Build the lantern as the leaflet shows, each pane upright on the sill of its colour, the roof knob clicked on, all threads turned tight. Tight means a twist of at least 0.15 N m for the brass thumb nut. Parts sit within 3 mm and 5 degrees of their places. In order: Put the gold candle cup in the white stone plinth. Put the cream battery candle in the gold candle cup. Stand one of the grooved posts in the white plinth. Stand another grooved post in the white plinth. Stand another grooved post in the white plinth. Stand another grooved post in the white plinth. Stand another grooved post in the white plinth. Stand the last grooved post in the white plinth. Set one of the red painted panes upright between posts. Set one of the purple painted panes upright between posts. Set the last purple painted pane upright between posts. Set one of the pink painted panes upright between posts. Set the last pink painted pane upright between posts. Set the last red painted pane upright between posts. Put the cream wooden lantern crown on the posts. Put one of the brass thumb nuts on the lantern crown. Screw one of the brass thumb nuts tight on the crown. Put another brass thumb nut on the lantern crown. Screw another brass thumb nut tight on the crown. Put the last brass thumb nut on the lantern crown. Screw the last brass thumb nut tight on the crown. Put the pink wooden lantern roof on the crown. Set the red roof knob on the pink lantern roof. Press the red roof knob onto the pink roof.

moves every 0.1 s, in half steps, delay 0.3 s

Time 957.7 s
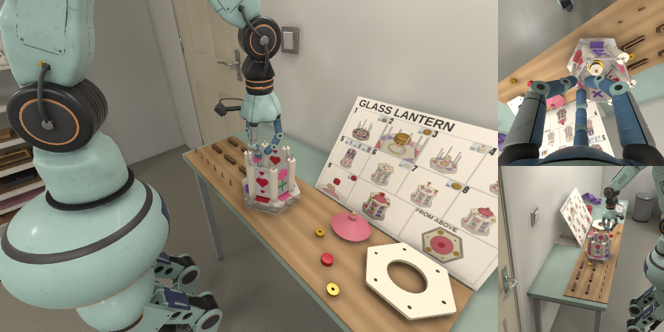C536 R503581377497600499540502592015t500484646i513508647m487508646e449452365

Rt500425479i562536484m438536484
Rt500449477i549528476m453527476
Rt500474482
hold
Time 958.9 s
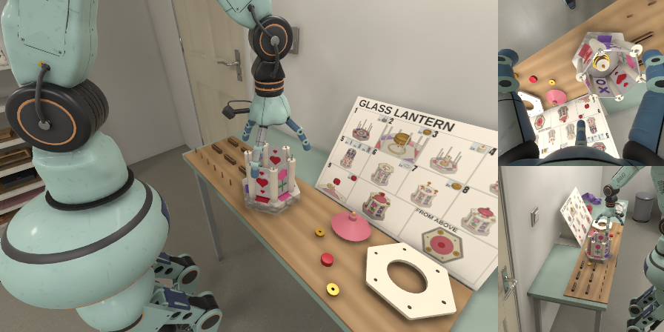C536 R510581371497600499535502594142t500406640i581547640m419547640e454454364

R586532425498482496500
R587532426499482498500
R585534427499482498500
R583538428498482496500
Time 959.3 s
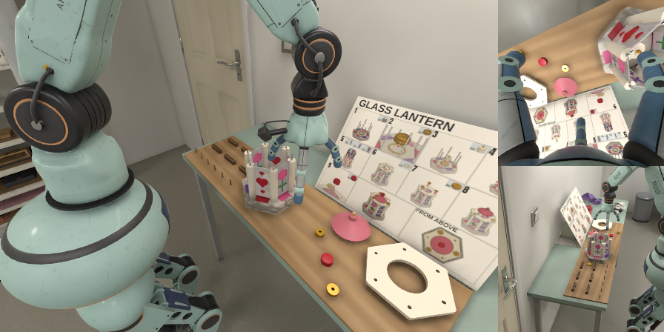C536 R530587353497600500520500598142t500409642i578546641m422545642e472464356

R583540428498482496500
R583542428500482496500
R583544428501484497500
R579548432499484498500
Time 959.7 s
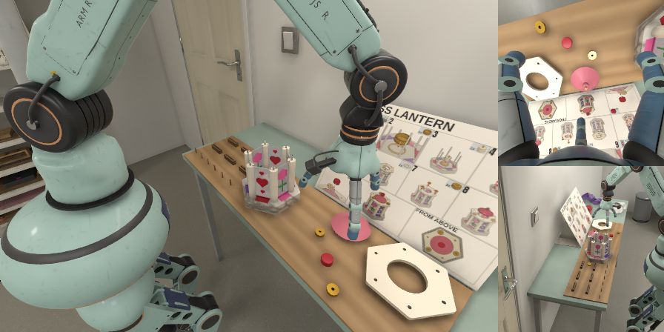C536 R546594339498600500509500600142t500409642i578546641m422545642e483474350

R571552440498484496500
R556554454498488496500
R538552469498492496500
R521542484
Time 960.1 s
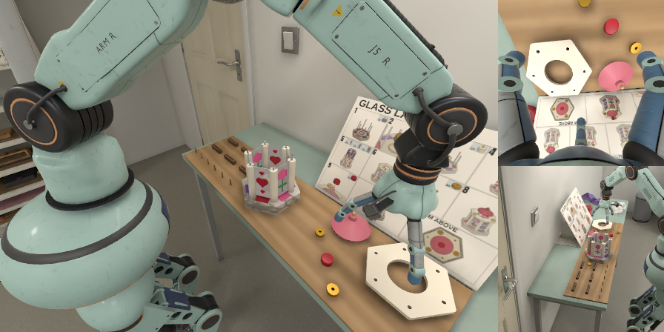C536 R564603324498600500495500600142t500409642i578546641m422545642e495492341

R506530495
R500516500
hold
hold
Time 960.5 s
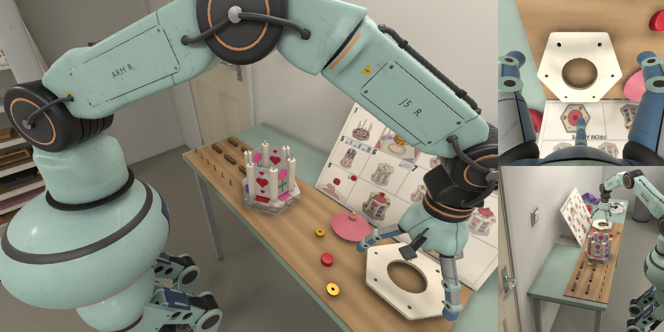C536 R573614316499600500489500599142t500409642i578546641m422545642e501508336

hold
hold
hold
hold
R503514501
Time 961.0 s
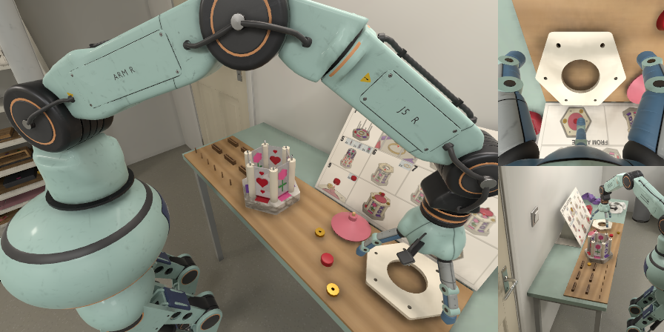C536 R573616316500600499489501599142t500409642i578546641m422545642e502508336

R503526501t500505503i496497503m505497503
R502530499t500511505i491494505m510494505
R500528500i491494505
R500522500t500500499i498499501m502499501
R500518500t500510504i485492506m515491506
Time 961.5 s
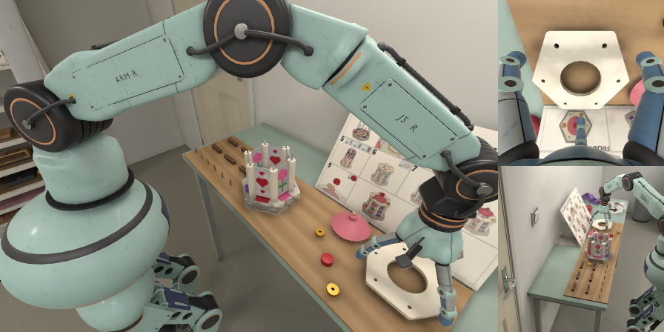C536 R574621316500600499489500599142t500414644i575543644m426543644e503512336

Rt500522506i470483507m530483507
R500504500t500530507i460477506m540477506
Rt500528505i463479505m537478505
Rt500524505i468482506m532481506
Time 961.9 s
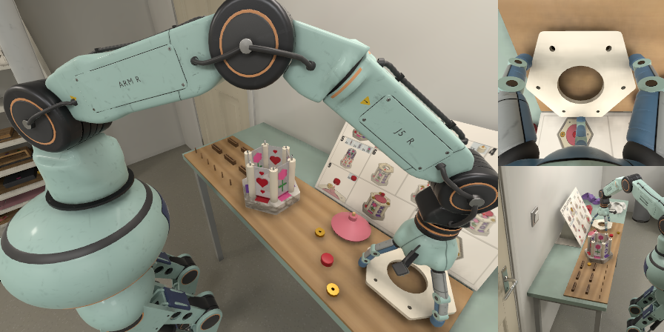C536 R574624316500600499489500599142t500419647i569540647m431540647e503514335

Rt500521505i472484506m528484506
Rt500518505i475486506m525485506
Rt500517504i477487506m523486506
Rt500516504i479488506m522487506
R500500500t500515504i480488506m520488506
R500482500t500514504
R498460501
R490430511502504499500t500515504m521488505
R479410525500506500500t500516504i478488505m522488505
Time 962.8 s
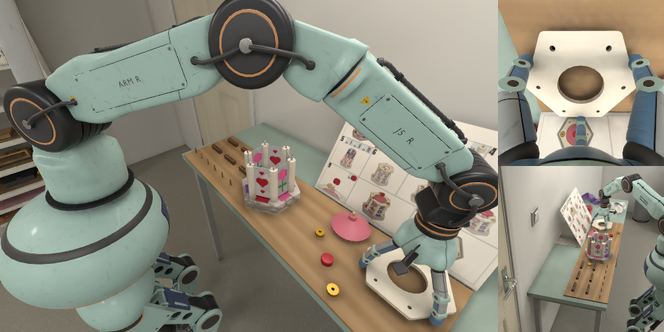C536 R574624316500600499489501599142t500419647i569540647m431540647e503514335

R461410545501508502500m523487505
R445420561501512502500
R437432573501514502500m522488505
R431440579501516502500i479488505m521488505
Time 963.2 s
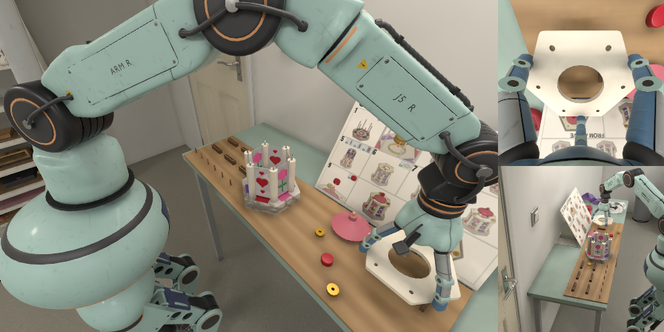C536 R570608320500600500492501600142t500419647i569539647m431540647e497497340

R428450582501516502500
R427454585499516503500
R423460586499516503500t500515504i480489505m520488505
R423464586501516502500
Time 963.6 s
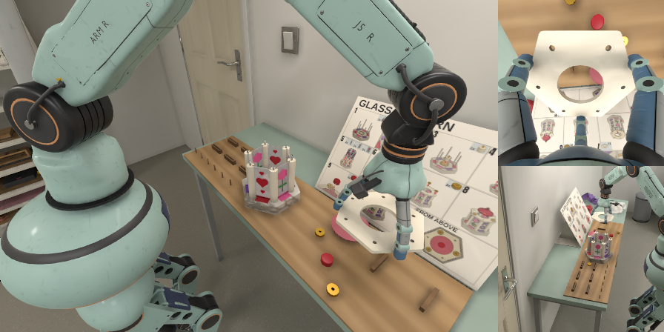C536 R558595334500600500502500600142t500419647i569539647m431540647e489481347

R422468589501518502500
R422472589501518502500
R421478590501516502500
R421482590501516502500
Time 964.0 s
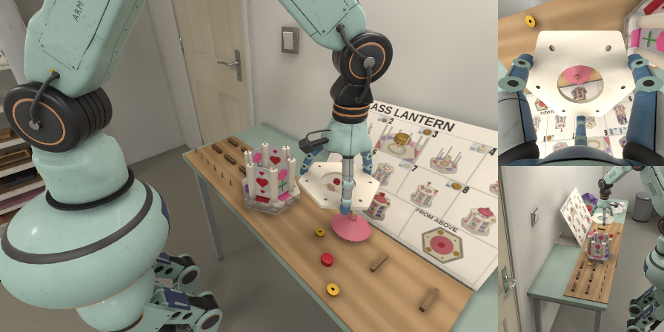C536 R539585354501600499516501599142t500419647i569539647m431540647e472464359

R422488589501518502500
R427494585501518502500
R437504573501514502500
R450514559503510501500
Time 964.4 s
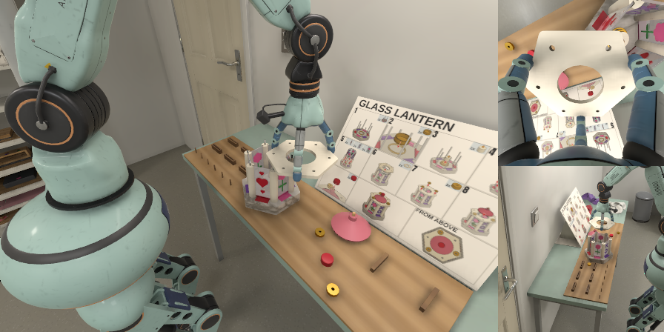C536 R524581371500600499527501596142t500419647i569539647m431539647e462458365

R469520537503506501500
R484520518501504502500
R494512507
hold
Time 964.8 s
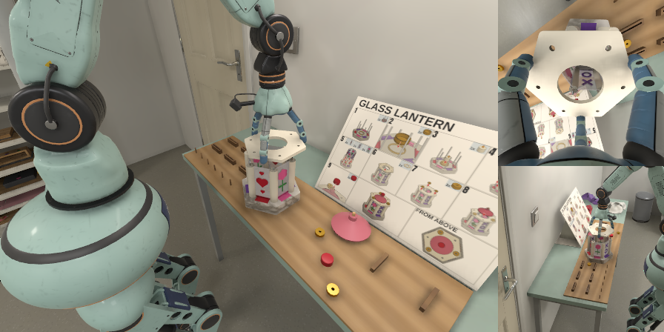C536 R510581387500600499537501593142t500419647i569539647m431540647e454455370

R500500500
hold
hold
hold
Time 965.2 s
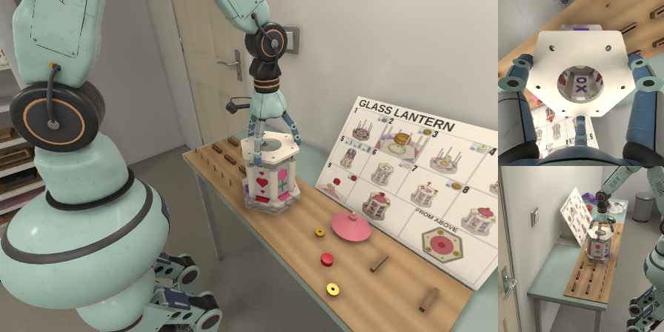C536 R508584389500600499539501592142t500419647i569539647m431540647e455456371

hold
R500510500
R500520500
R500520500
R500516500i481489505m520489505
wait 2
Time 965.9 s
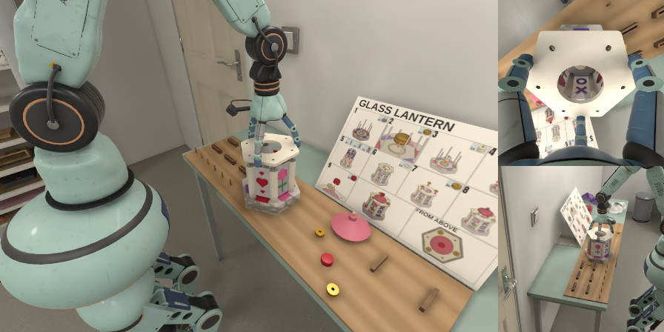C536 R508587390500600499539501592142t500419647i569539647m431540647e457457371

hold
R500500500
hold
hold
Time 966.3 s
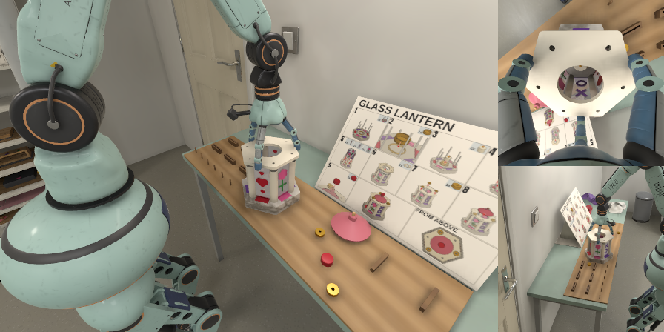C536 R508589390500600499539501592142t500419647i569539647m431540647e458458372

R500506500
R500514500
R500516500
R500512500
R500506500
R500502500
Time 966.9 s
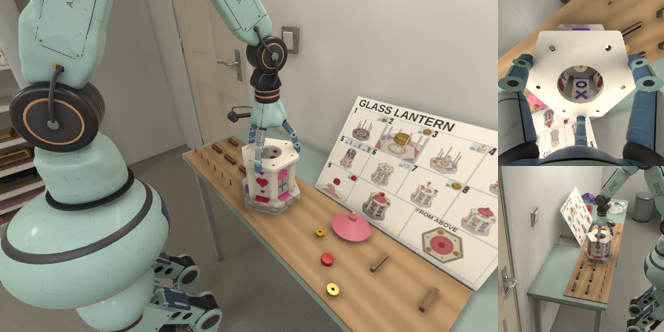C536 R508591390500600499539501592142t500419647i569539647m431540647e460459373

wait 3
Rt500507502i490494503m510494503
R500500500t500499500i500500501m500500501
Rt500498500i502501500m498501500
Rt500496499i503502499m497502499
Rt500496497i504502497m496502497
Ri504503497m496502497
Rt500498499i502502498
R500492500i501501499
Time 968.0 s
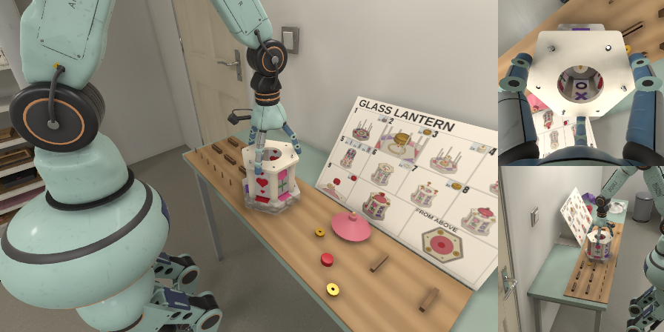C536 R508592390500600499539501592142t500415646i572541646m428541646e460459373

R500482500
R500474500
R500466500t500506502i498499501m502499501
R502464495t500516503i491495503m510495503
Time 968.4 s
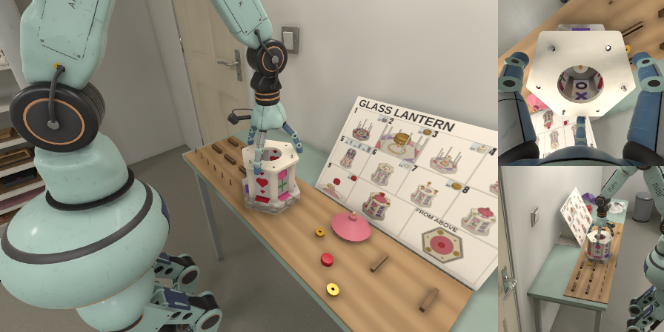C536 R508591390500600499539501592142t500412644i575543644m425543644e460459373

R505468487t500514502
R508474474t500508501i491495502m508496502
R513480461t500500499i488493501m512493501
R518488450t500502500i489494500m511493500
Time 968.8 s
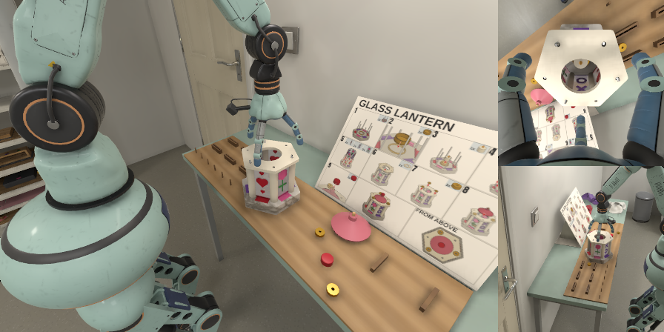C536 R508584389500600499539501592142t500419646i573542645m427542645e455456371

R521496442t500507500i490494500m510494500
R521502437t500508500i490494500m510494500
R522506434t500508500i490494500m510494500
R522510434t500507500i490494500m510494500
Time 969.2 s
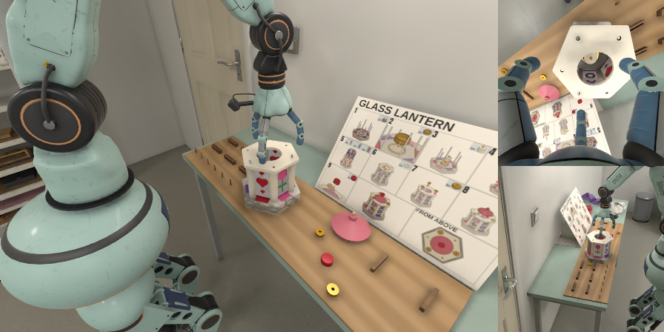C536 R511580381500600499539501592123t500427647i559534647m441534647e453454367

R522514434t500508500i490494500m510494500
R522516434t500509500i490494500m510494500
R521518437t500509500i490494500m510494500
R520520438t500509500i489494500m510494500
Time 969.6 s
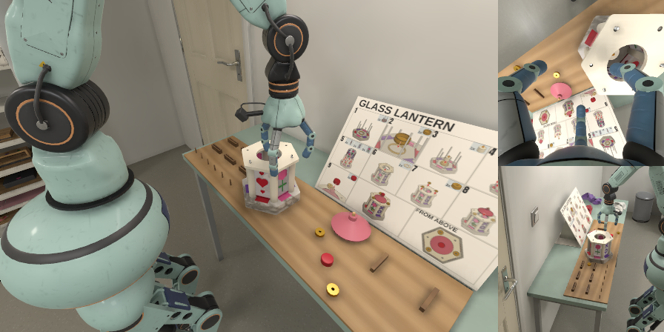C536 R517581365499600500539501592096t500438647i546526647m454526647e458456361

R521520437t500509500i489494500m511494500
R522522439t500511500i489494500m511494500
R520526440t500512500i490494500m510494500
R520526440t500512500i495497500m505497500
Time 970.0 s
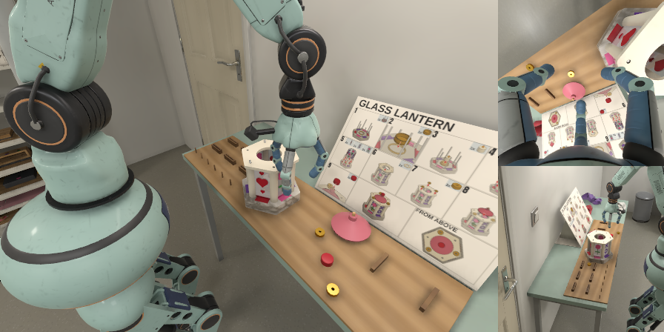C536 R521585351499600500539501592070t500450647i534519647m466520647e464459356

R520526440500500500500t500512500i496498500m504498500
R520530440t500509500i499499500m501500500
R519532442t500505498i491495497m509495497
R519534445t500503500i499500500m501499500
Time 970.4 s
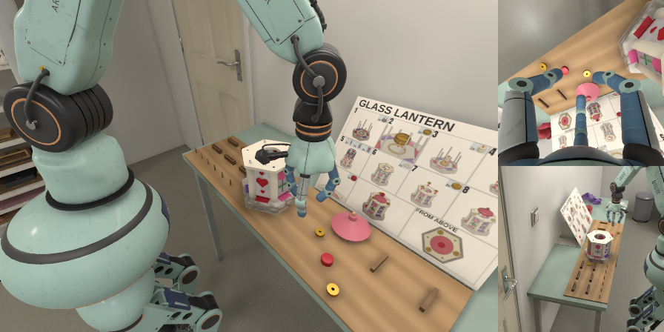C536 R526590339499600500539501592047t500462647i524514647m476514647e470462352

R519536445499500498500t500505499i495497498m505497498
R517540446t500500501i504502501m497502501
R517542450t500502501
R515544457
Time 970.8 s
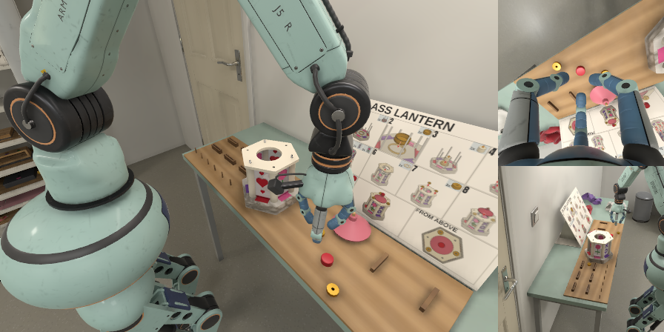C536 R531598325499600500539500592033t500471646i519511646m480511646e479470343

R512544464t500501500
R510540473
R508538483
R505534491
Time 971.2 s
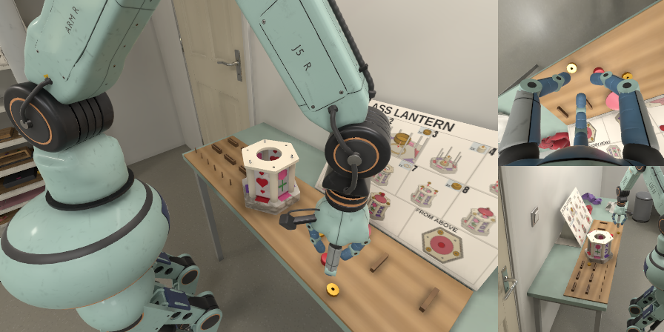C536 R534608315499600500539500592035t500474647i522513646m478513646e485479336

R498528496
R499520498
R500514500
hold
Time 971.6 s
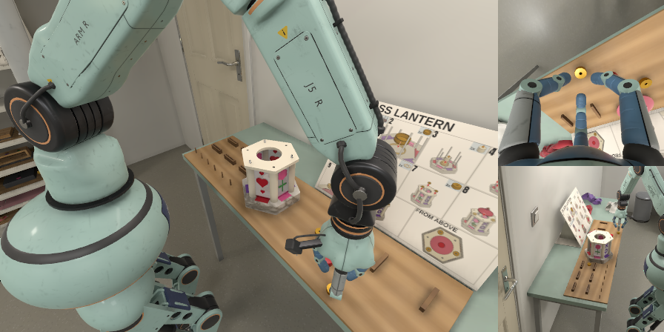C536 R535615311499600500539500592036t500474647i523513646m478513646e488483334

R500502500
hold
hold
hold
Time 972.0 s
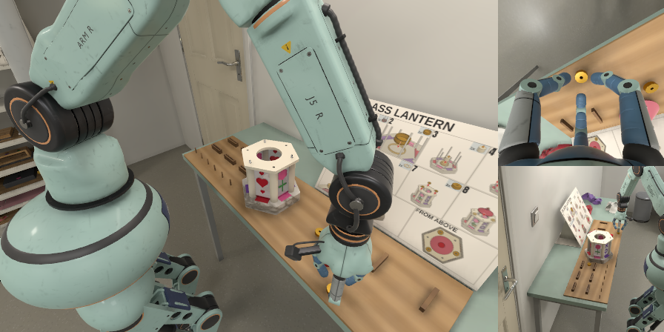C536 R535618311500600500539500592036t500474647i523513646m478513646e489485333

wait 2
R498516501
R498532501t500505500i496498500m504498500
R498534501
R500524500t500505500i496498500m504497500
R500514500t500505500i496498500m504497500
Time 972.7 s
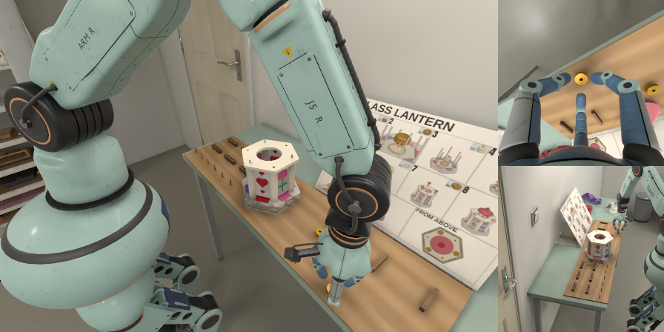C536 R535622311500600500539500592035t500475647i522513647m478513646e491488333

Rt500503499i497498499m502498499
Rt500510496i488493495m511493495
Rt500513494i484491492m515491492
Rt500511496i487493494m513493494
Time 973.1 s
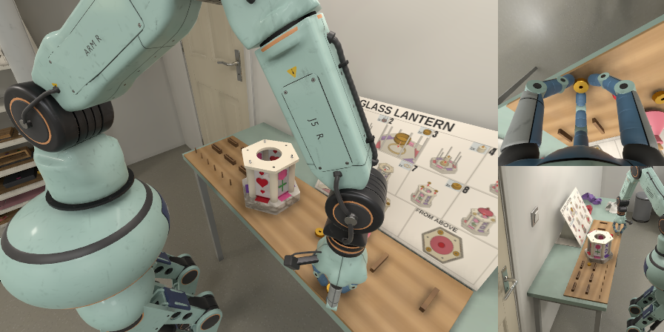C536 R535625311500600500539500592023t500481647i517510646m483510646e492490332

hold
Rt500509496i489494494
Rt500508496i490494495m511493494
R500496500t500506497i492496496m509494495
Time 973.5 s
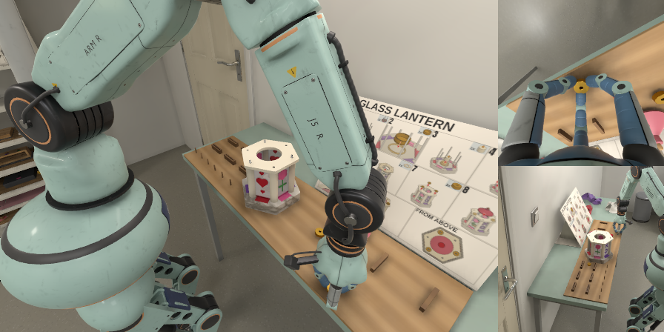C536 R535625311500600500539500592019t500483646i515508646m484509646e492490332

R500480500t500505497m508495496
R500458504500498500500i493497497
R498436519500486500500
R494422538500472500500t500507497i491496496m510494495
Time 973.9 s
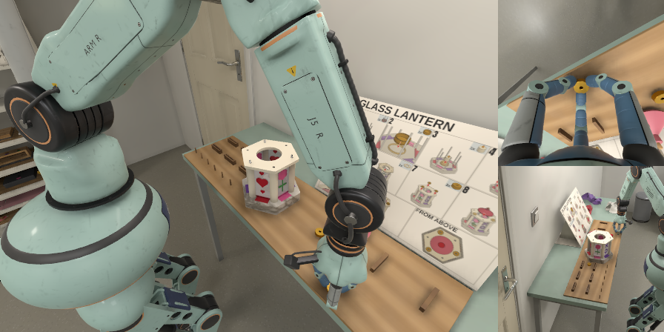C536 R535624311500600500539500592019t500483646i515508646m484509646e492490332

R489424562500454500500t500509496i489494494m512493494
R486428584501436502500t500510496i487494493m513492493
R485434595501428502500
R485440600501424502500
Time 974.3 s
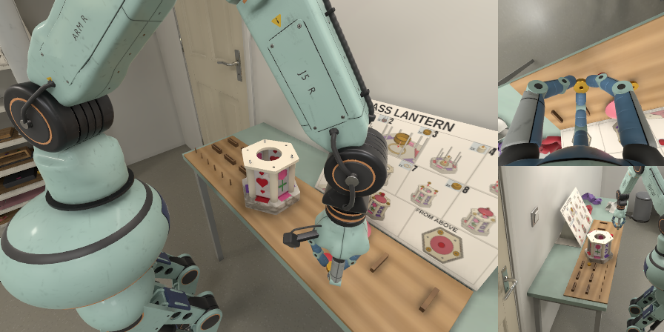C536 R534608320500600500518500598019t500483646i515509646m484509646e484477340

R484446602501422502500i488494494
R483450605501422502500
R484454607500420500500t500509496i489494495m512493494
R483458610501418502500
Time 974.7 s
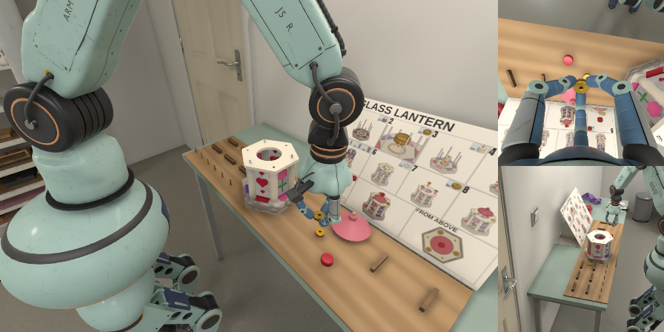C536 R530594341500600500462500592019t500483646i515509645m484509646e474466352

R484462607501418502500t500508496i490495495
R486468602503422501500
R486478588503434501500t500508497m511494495
R487488572503446501500m511494494
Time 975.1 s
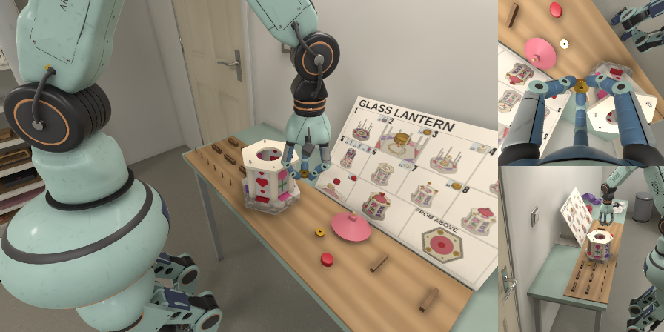C536 R527586362500600499419501559019t500483646i515509646m484509646e467461360

R492500550503462501500
R498508529500478500500
R500506513500490500500t500507497i491496496m510494495
R499502503
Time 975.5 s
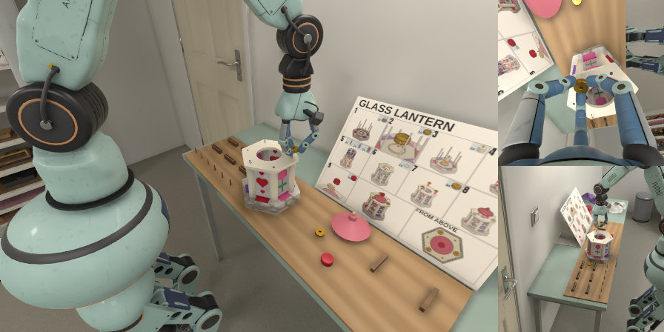C536 R524582381500600500401500513019t500483646i515509646m484509646e462459368

Rt500506497i492497496m509495496
hold
hold
hold
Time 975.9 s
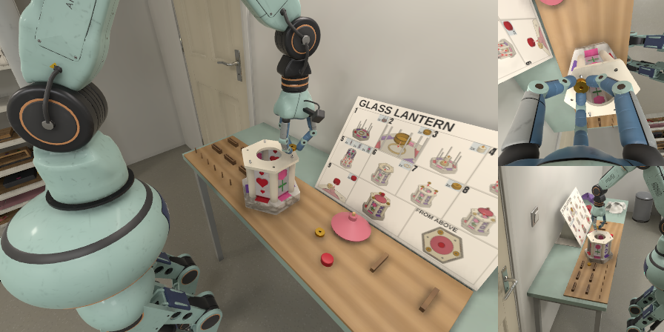C536 R523583383500600500400500508019t500483646i515509646m484509646e463460369

Ri491496496m510494495
Rt500507497i491495496m511494495
hold
hold
R502512499500490500500
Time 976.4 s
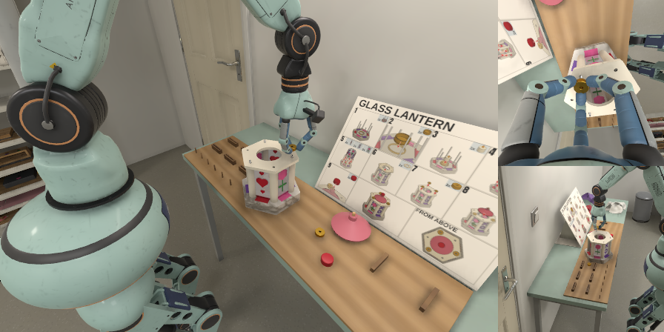C536 R523583383500600500400500508019t500483646i515509645m484509646e463460369

R503524501500480500500
R501526502500484500500
R500518500
hold
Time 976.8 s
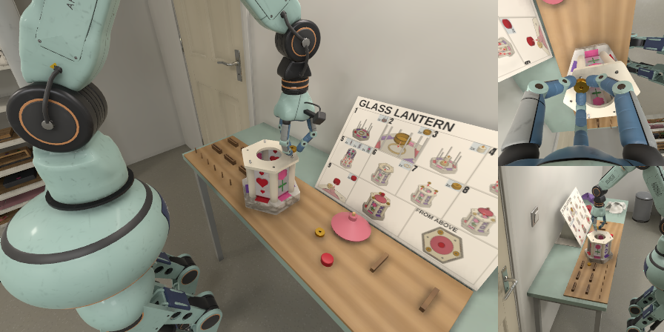C536 R524585383500600500400500501019t500483646i515509646m485509646e464461369

R500502500t500506497i491496496m509494495
hold
hold
hold
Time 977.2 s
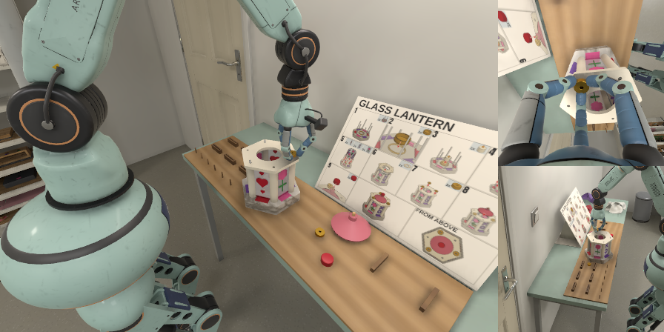C536 R524588383500600500400500498019t500483646i515509646m485509646e466462370

R500500500500550500500t500507497i489496495m511493494
R500500500500600500500t500508497i489495495
R500500500500616500500
R500500500500618500500
R500500500500618500500i488496495
R500500500500618500500t500507497i489497495m509493495
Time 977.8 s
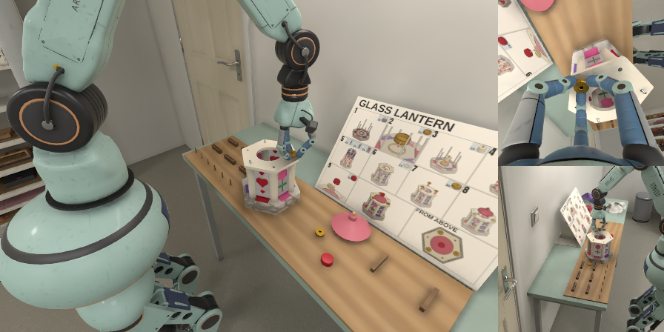C536 R524588383500600500411500545019t500483646i515508646m485509646e466462370

R500500500500618500500t500506497
R500500500500618500500i490498495
R500500500500618500500i490498496
R500500500500618500500
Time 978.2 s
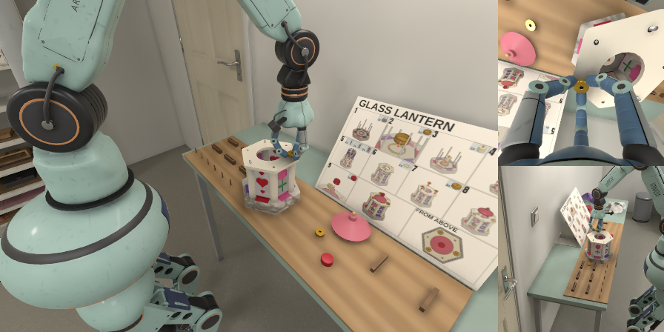C536 R523588383500600500479500598019t500483646i515508646m485509646e466462370

R501500502500618500500t500507497i489497495m510493494
R501500502500620500500t500508497i488496495m511492494
R501500502500618500500
R501500502500616500500
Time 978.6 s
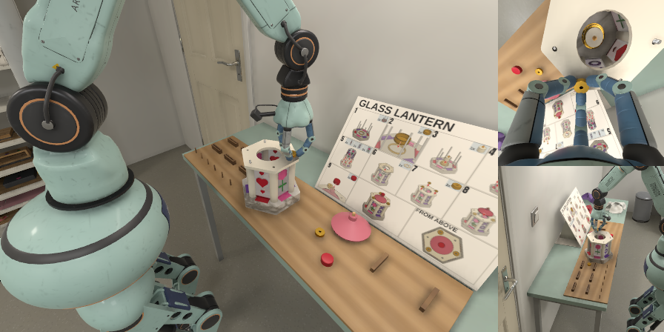C536 R523588383500600500564501577019t500483646i515509646m485509646e466462370

R500500500500618500500i489497495m510493494
R500500500502620499500t500507497i490498496m510494495
R500500500502618499500i491498496m509494495
R500500500500616500500
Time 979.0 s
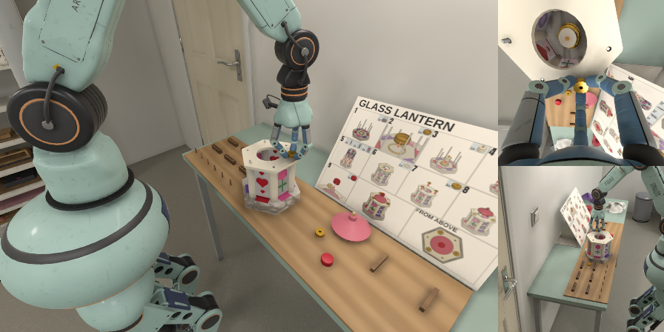C536 R523588383499600500600501498019t500483646i515508645m484508646e466462370

R500500500500616500500t500506497i492498496
R502500499500618500500m509494496
R502500499500620500500
R500500500500618500500t499507497i491497496m511493495
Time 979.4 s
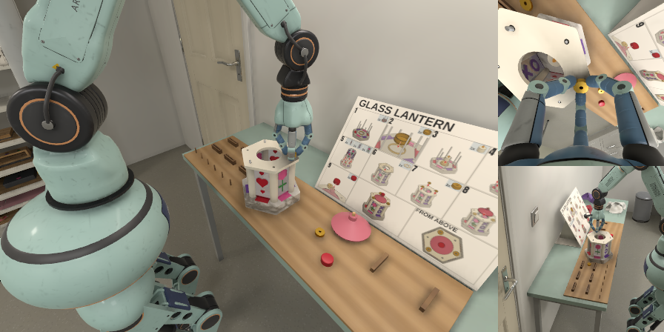C536 R523588383500600500561500421019t500483646i515509646m484509646e466462370

R500500500500618500500i490496496m512493494
R500500500500620500500t500506498i492497497m509494496
R500500500500618500500t500502499i497499499m503498499
R500500500500602500500t500499500i501501500m499500500
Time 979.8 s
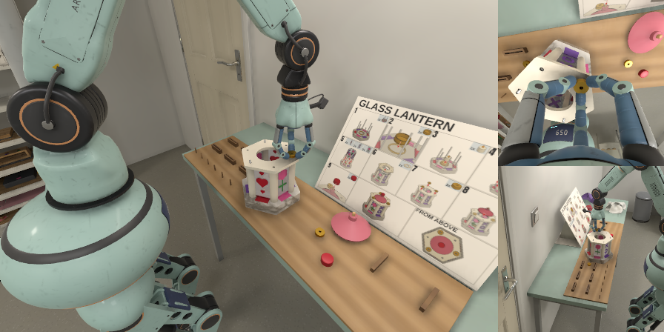C536 R524588383500600500475500403019t500483646i515509645m484509646e466462370

R500498500500518500500t500497500i502502500m497501500
R500494500500430500500t500497500i502502500m497501500
R498496501500390500500
R497498499500380500500
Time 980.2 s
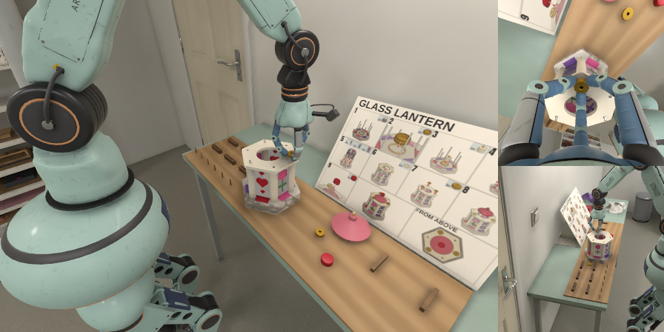C536 R524588383500600500416500446022t500482646i517509646m483510646e466462370

R500500500500380500500t500498500
R502500499500380500500i501500500m499501500
R500500500500382500500
R500500500500382500500t500499500i502501500
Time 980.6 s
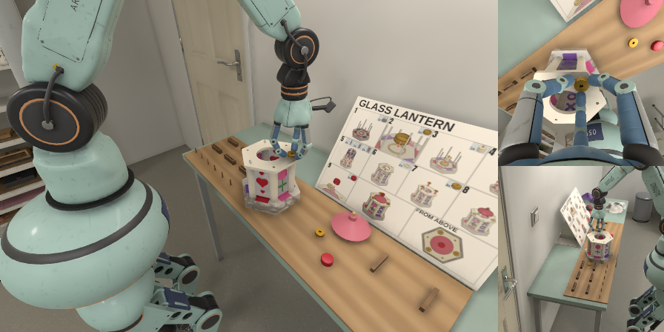C536 R523587383500600500481500402026t500479646i518511646m481510646e465461369

R500500500500382500500
R500500500500384500500
R500500500500382500500
R500500500500382500500
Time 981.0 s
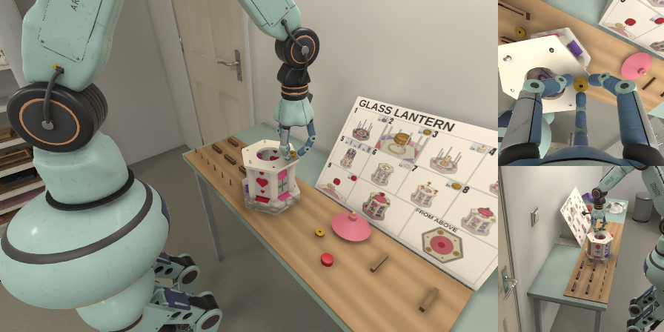C536 R523587383500600500557500418029t500477646i519511646m480511646e465461369

R500500500500380500500
R500500500500380500500
R500500500500382500500
R500500500500382500500
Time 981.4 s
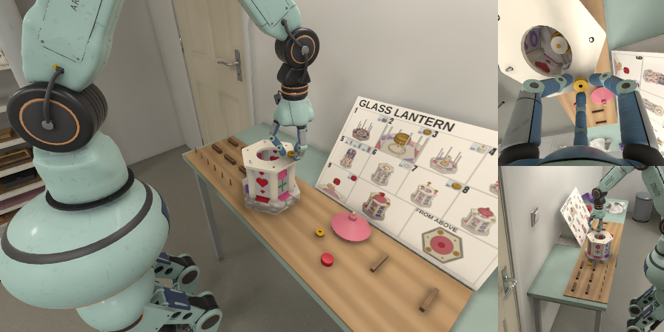C536 R523587383500600500600500503030t500477646i520512646m480511646e465461369

R500500500500382500500
R500500500500382500500
R500500500500384500500
R500500500500382500500
